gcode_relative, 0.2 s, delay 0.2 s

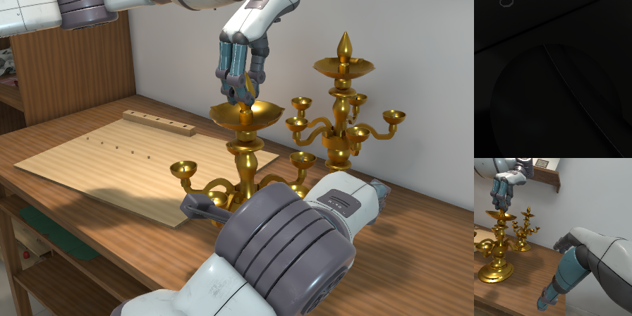R 603 -498 277, 29 43 -86, 88 23 41, 119, tips 21 -14 152, 30 130 154, 6 130 155. L 693 -172 368, -2 -1 -100, 90 43 -2, 20, tips 26 -37 153, 35 -80 155, 8 -76 154. Base. Camera 236 -939 664, 44 79 -42, 87 -50 -3

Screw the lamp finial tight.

T2 G91 G1 X-0.4 Y0.1 Z-0.2 A0.0 B0.0 C0.0 S23.5
T2 M100 (thumb) -0.6 2.0 0.3
T2 M100 (index) 0.4 -2.1 -0.1
T2 M100 (middle) -0.2 -2.1 0.5
